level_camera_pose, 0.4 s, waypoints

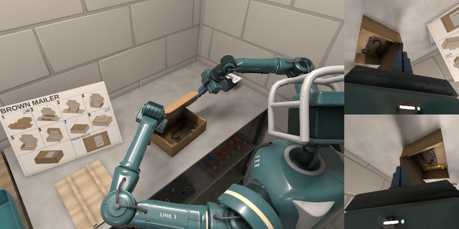R 128 658 883, -52 84 13, 31 32 -90, 2. L -90 658 660, -13 84 53, -90 -32 29, 2. Base. Camera 825, 0 67 74, 100 0 0
R532665471448584513531532410002 L478665415487584553410468529002 B500500500

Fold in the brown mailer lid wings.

R531665467449583523489520403000 L482666416477583551403481488000
